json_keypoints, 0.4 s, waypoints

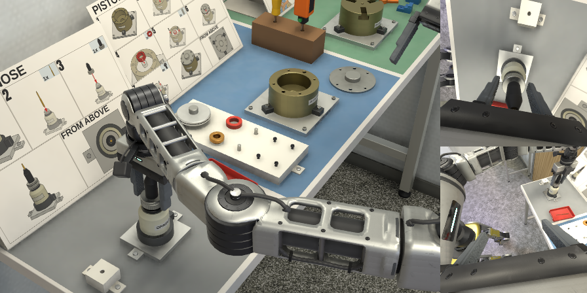R 276 -78 1197, 3 74 -67, 100 2 6, 110. L 590 286 960, 0 0 -100, 100 9 0, 55. Camera -112 851 1815, 53 -56 -64, -73 -68 -1
{"right": {"points": [272.5, -166.8, 1277.8, 210.8, -79.3, 1193.2, 340.6, -76.8, 1201.1]}, "left": {"points": [589.5, 286.1, 1080.4, 627.5, 289.6, 960.5, 552.5, 282.4, 960.2]}}

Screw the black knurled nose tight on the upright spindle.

{"left": {"points": [589.5, 286.3, 1080.5, 614.8, 291.3, 960.6, 565.5, 281.1, 960.4]}}
